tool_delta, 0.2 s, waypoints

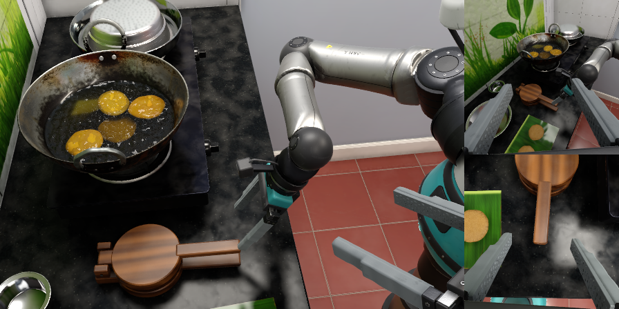R 17 775 512, -47 88 -4, -6 1 100, 80. L 139 395 261, -59 39 71, 77 -1 64, 80. Camera 915, 0 75 66, 100 0 0

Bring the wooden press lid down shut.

done
